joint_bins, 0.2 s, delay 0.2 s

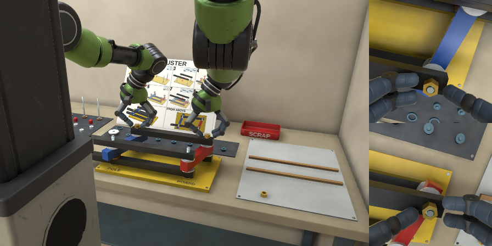R joints -5 19 60 34 -89 72, 547 -128 96, 2 -7 -100, 34 -94 8, 27, tips 0 -22 130, 12 22 131, -12 22 131. L joints -19 22 56 -32 -93 -63, 550 113 96, 0 -8 -100, -10 99 -8, 28, tips 0 23 129, 12 -22 130, -12 -22 130. Torso joints 833. Base. Camera -315 -298 496, 89 26 -38, 28 -96 2

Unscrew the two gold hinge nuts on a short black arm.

124 117 142 113 166 193 55 128 128 128 128 128 128 128 128 128 129 117 143 134 165 68 56 128 128 128 128 128 128 128 128 128 128 128 128 128
